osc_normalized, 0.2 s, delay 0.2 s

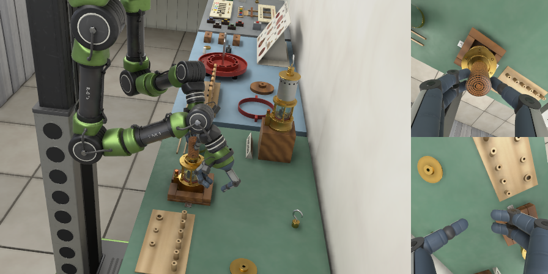R 423 -236 1021, 0 0 -100, -93 37 0, 34, tips 0 -26 130, 12 25 130, -12 25 131. L 333 -51 1058, 0 0 -100, 45 -89 0, 30, tips 0 24 145, 12 -23 147, -12 -23 147. Base. Camera 420 -1333 1901, -3 84 -54, 99 9 8

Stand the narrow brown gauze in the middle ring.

[0.000, 0.000, 0.000, 0.000, 0.000, 0.000, 0.48, 0.000, 0.000, 0.000, 0.000, 0.000, 0.000, 0.000, 0.000, 0.000, 0.006, -0.002, -0.029, 0.018, 0.011, 0.000, 0.76, 0.000, 0.000, 0.000, 0.000, 0.000, 0.000, 0.000, 0.000, 0.000, 0.000, 0.000, 0.000]
